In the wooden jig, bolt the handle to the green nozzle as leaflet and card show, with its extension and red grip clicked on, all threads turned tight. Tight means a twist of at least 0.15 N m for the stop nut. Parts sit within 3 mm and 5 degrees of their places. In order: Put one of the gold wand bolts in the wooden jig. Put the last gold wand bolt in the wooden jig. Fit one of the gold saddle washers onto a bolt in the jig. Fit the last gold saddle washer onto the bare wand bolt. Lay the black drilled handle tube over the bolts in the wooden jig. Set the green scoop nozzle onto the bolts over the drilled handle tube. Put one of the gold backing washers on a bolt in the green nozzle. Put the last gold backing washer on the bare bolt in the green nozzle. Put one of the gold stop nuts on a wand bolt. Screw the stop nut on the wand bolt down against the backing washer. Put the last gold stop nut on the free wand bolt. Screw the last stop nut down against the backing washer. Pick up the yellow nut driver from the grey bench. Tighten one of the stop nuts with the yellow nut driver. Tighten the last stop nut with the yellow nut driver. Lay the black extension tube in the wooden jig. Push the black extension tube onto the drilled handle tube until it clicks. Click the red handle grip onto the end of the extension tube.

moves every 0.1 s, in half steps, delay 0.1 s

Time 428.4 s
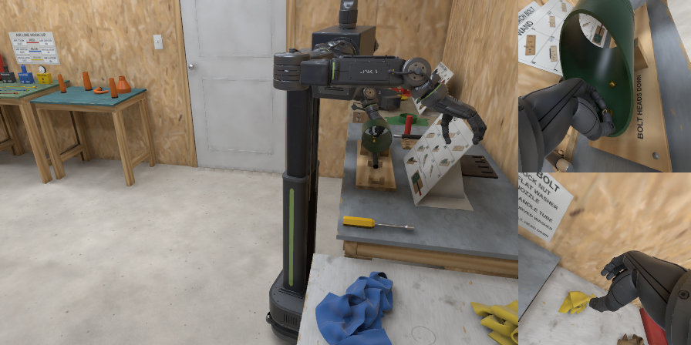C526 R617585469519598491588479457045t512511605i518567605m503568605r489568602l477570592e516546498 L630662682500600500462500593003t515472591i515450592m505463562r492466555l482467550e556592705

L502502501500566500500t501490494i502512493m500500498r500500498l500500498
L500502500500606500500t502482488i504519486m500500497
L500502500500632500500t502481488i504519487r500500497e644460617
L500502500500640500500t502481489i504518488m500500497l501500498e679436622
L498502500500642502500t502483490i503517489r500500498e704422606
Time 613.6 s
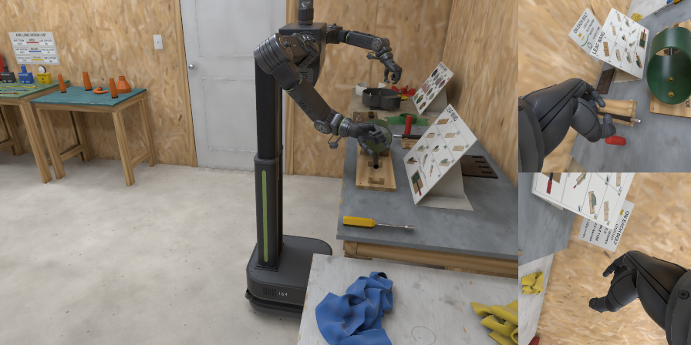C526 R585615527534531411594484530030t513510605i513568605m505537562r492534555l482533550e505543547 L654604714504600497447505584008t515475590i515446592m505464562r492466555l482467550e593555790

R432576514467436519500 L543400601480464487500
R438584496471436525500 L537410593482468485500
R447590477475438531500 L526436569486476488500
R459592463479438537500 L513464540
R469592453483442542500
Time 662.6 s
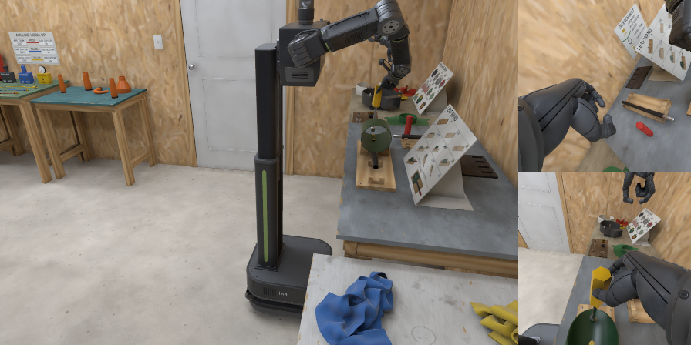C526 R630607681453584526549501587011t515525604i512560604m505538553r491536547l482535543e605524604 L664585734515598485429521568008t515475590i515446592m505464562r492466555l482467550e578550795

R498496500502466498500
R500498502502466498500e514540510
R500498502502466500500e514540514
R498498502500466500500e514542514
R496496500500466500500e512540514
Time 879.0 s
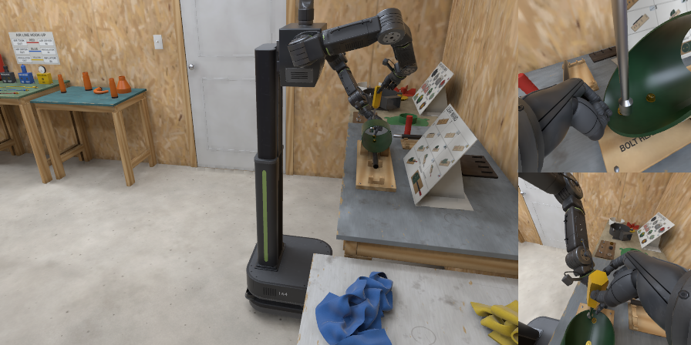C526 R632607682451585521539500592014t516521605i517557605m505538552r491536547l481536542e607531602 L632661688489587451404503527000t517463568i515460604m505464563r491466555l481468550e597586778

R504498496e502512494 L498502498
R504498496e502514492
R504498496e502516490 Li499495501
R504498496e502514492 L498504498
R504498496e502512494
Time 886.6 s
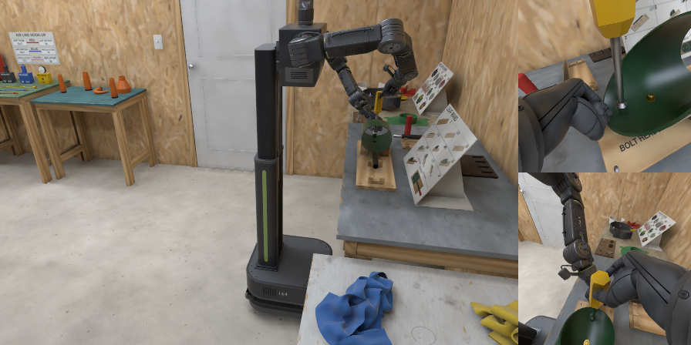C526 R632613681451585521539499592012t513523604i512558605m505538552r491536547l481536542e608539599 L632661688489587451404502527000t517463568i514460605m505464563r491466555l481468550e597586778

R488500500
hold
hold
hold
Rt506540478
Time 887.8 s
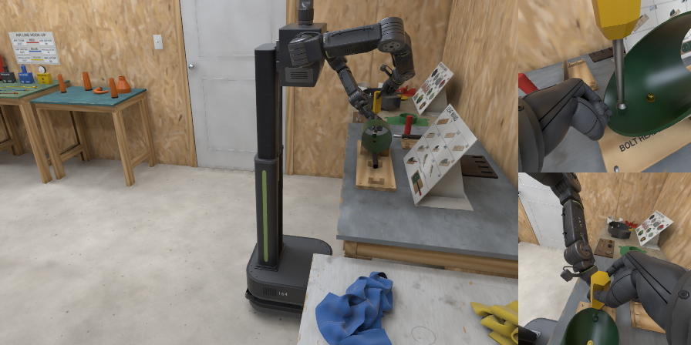C526 R630613682452585523543499590012t512523604i512559605m505538552r491536547l481536542e608537598 L632661688489587451404502527000t517463568i514460605m505464563r491466555l481468550e597586778

R496500498500516500500
R496500496498518500500
R498500496498518500500 Li498492501
R498500496500518500500
R496500498500518500500 Li498491501
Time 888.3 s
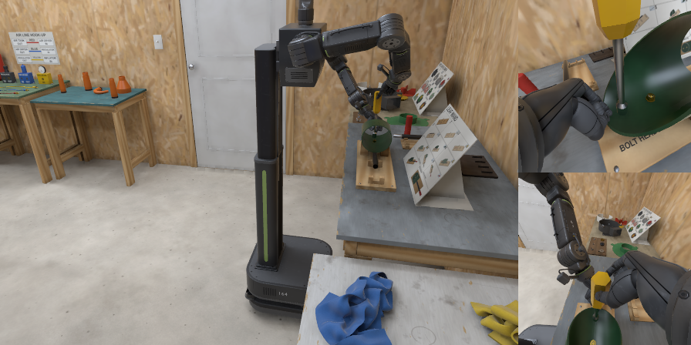C526 R630612681455585528553500585012t509524604i512559605m505538552r491536547l481536542e607535597 L632661688489587451404502527000t517463568i514460605m505464563r491466555l481468550e597586778

R496500498500518500500
R496500498500518500500 Li498490502
R498500498500518500500
R496500498500518500500
R496500498500518500500 Li498489502
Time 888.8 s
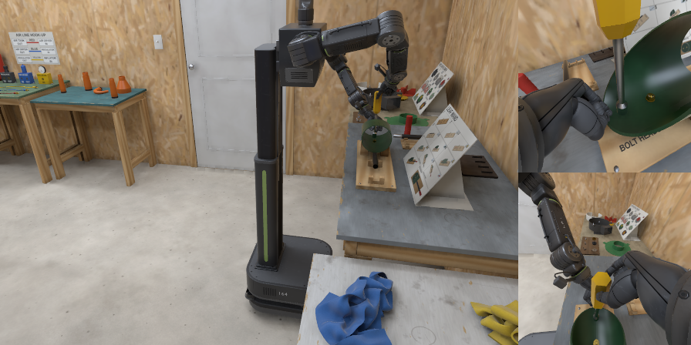C526 R630612681459585534563500577012t507524603i513559605m505538552r491536547l481536542e606532596 L632661688489587451404502527000t517463568i514460605m505464563r491466555l481468550e597586778

R496500498502514500500t513539478i509459477 Li498489502
R498500498502510498500
R498500498502508500500 Li498489502
R500500498500508500500
R498500500500508500500
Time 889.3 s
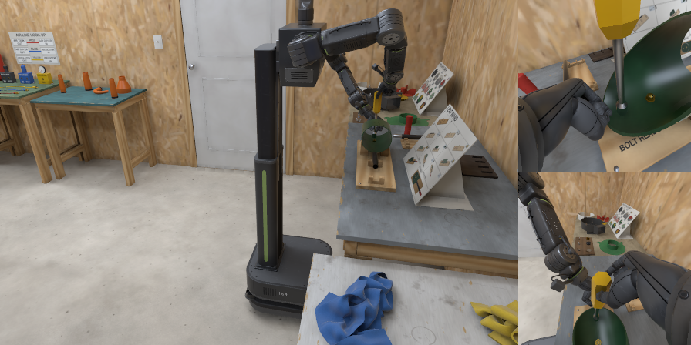C526 R630612681462585537570500572011t508525603i513560605m505538552r491536547l481536542e605531595 L632661688489587451404502527000t517463568i514459605m505464563r491466555l481468550e597586778

Li498488502
R498500498500506498500
R498500498500506500500t514538479
R498500498500508500500
R498502498502508500500
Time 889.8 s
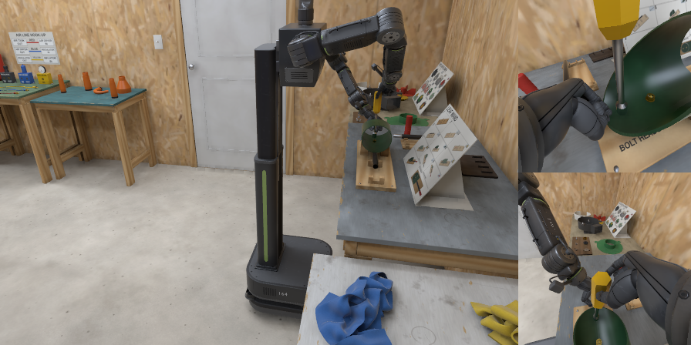C526 R630612681463585538572500569012t508525603i513560605m505538552r491536547l481536542e605530595 L632661688489587451404502527000t517463568i514458605m505464563r491466555l481468550e597586778

R498500498502508500500 L498502498
R498500498500506500500
L498504498
hold
hold
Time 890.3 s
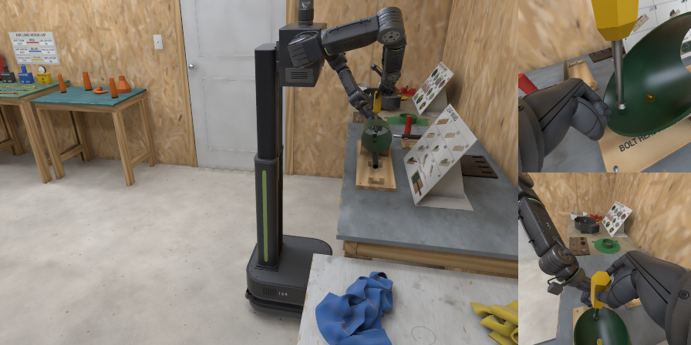C526 R630612681465585540575500567012t509524603i513560605m505538552r491536547l481536542e605530595 L632661688489587451404502527000t517463568i514457605m505464563r491466555l481468550e597586778

R496500498500504500500
R496500498502508500500 L500502498i498491501
R496500498502512500500
R496500500500514500500 Li499492501
R496502500500514500500t514539478 L498504498
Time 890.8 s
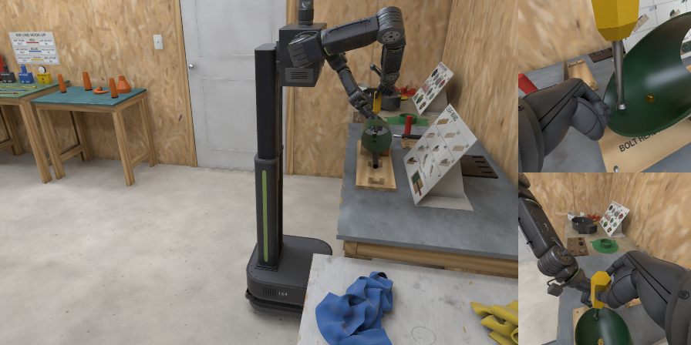C526 R630612681466584542577500564012t509524603i513560605m505538552r491536547l481536542e605529595 L632661688489587451404502527000t517463568i514457606m505464563r491466555l481468550e597586778

R496500500500516500500
R496500500500516500500 Li499493501
R496500498500516500500
R496500498500514500500
R496502498500514500500
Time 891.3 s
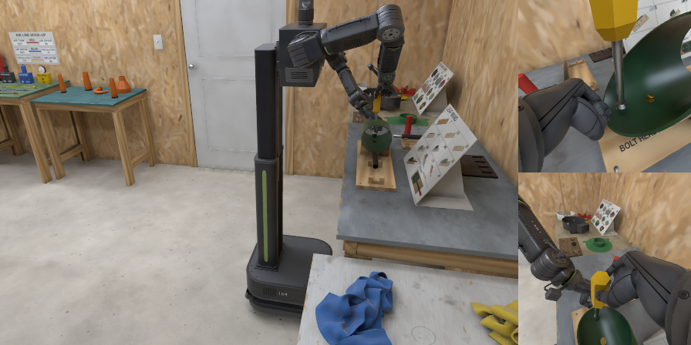C526 R630612682471585545583500555012t510524603i513560605m505538552r491536547l481536542e604528596 L632661688489587451404503527000t517463568i514457605m505464563r491466555l481468550e597586778

R496500500500516500500
R496500500500516500500
R496500500500514500500
R496500498500510500500 Li498494501
hold
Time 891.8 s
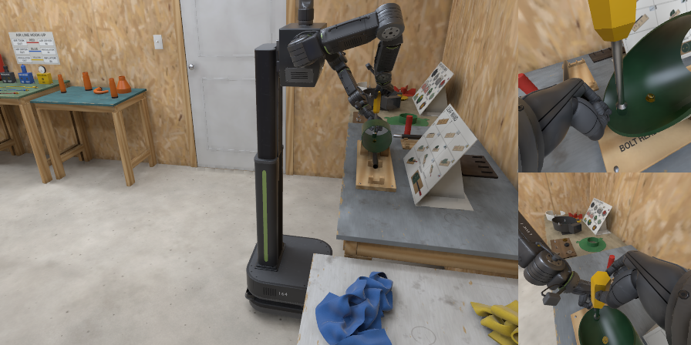C526 R629612682475585547588500547012t509524603i513560605m505538552r491536547l481536542e604527596 L632661688489587451404503527000t517463568i514457605m505464563r491466555l481468550e597586778

hold
hold
R498500500500496500500
R498500500500492500500t515539478
R498500498500488500500
R498500498500486500500 Li499494501
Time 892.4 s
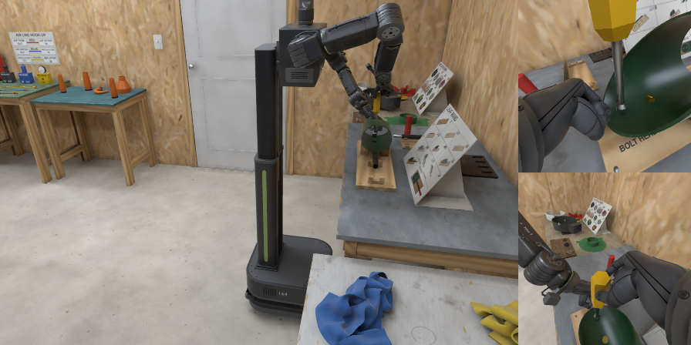C526 R629612682474585547587500549012t510524604i513560605m505538552r491536547l481536542e604527596 L632661688489587451404503527000t517463568i514457605m505464563r491466555l481468550e597586778

R498500498500486500500
R500500500500486500500
R498500500500486500500
R498500498500486500500 Li499495501
hold
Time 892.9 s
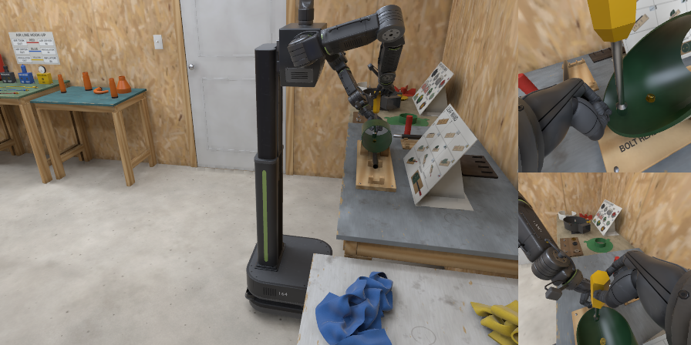C526 R630613682469585543581500558012t513524604i513559605m505538552r491536547l481536542e604528596 L632661688489587451404503527000t517463568i514457605m505464563r491466555l481468550e597586778

hold
Rt510539478
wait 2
Rt509535482i508462481
R498498500t508532485i507465484
R498496500t508530487i506467486
Rt508529488i506469487
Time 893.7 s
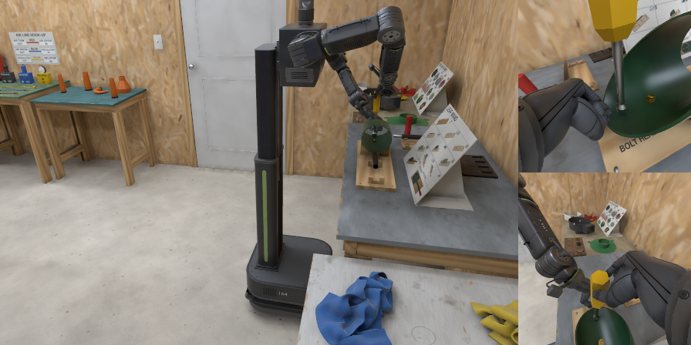C526 R630613682468585542579499562012t514524604i512559605m505538552r491536547l481536542e604529595 L632661688489587451404503527000t517463568i514458605m505464563r491466555l481468550e597586778

R496496498t509529488i506471488
Rt508529488i505472489
R496494498t508529489i505473490
Rt508528489 Li499494501
hold
R496498498500500500500i505474490
hold
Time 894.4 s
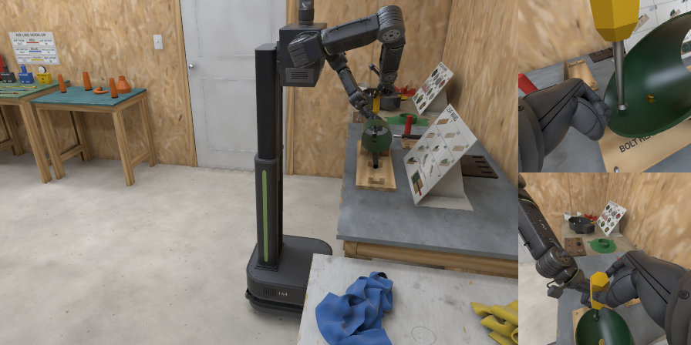C526 R630612682468585542579499562013t513522605i512558605m505538552r491536547l481536542e604529595 L633661688489587451404503527000t517463568i514458605m505464563r491466555l481468550e597586778

hold
hold
R498498498
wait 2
R498498498500498502500
R500498498500494502500
R502496498500490500500t507528489
R502496498500490500500
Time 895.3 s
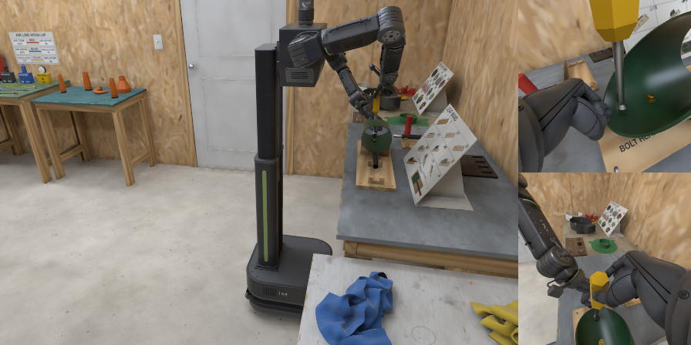C526 R630612682467585542578499563013t513522605i513558605m505538552r491536547l481536542e605529595 L632661688489587451404503527000t517463568i514458605m505464563r491466555l481468550e597586778

R500496496500492500500
R498498496
hold
Rt504528489
hold
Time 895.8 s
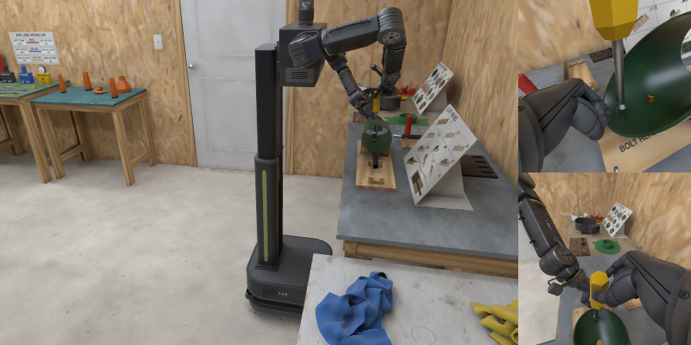C526 R630612682465585540574499567013t514522605i513558605m505538552r491536547l481536542e605530595 L632661688489587451404503527000t517463568i514458605m505464563r491466555l481468550e597586778

hold
R498498498
R498496498
R498496498498498502500
R498494498
hold
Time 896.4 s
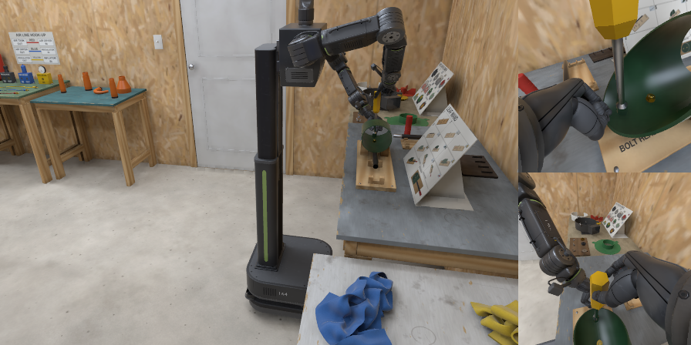C526 R630612682465585540574499567013t514522605i513558605m505538552r491536547l481536542e605530595 L632661688489587451404503527000t517463568i514458605m505464563r491466555l481468550e597586778

R498494498500498500500
R498494498500496500500
hold
R498494498t503528489i504473489
R498494498500498500500 Li498494501
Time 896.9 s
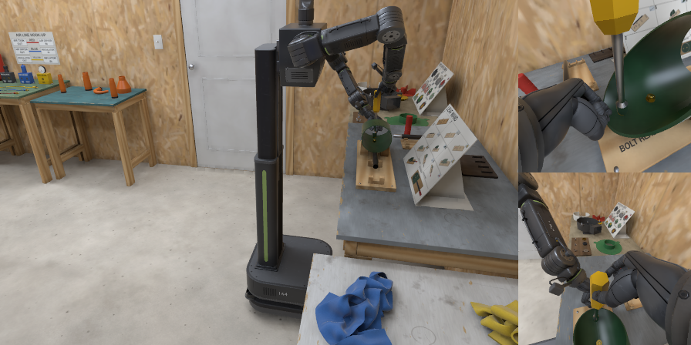C526 R630611682463585539573500569013t514522605i513558605m505538552r491536547l481536542e605529595 L632661688489587451404503527000t517463568i514458605m505464563r491466555l481468550e597586778

hold
R498496498500498500500
R500496498500498500500
Rt505527490i500472488
hold
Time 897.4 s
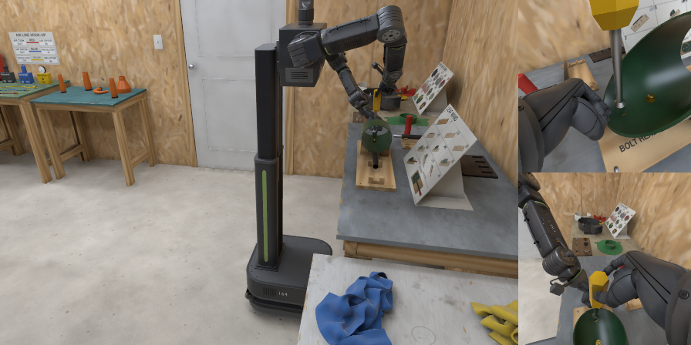C526 R630611682463585538572500570013t512522604i517558606m505538552r491536547l481536542e604529596 L632661688489587451404503527000t517463568i514458605m505464563r491466555l481468550e597586778

hold
R498494498
R498488498
R498484496
R498484496
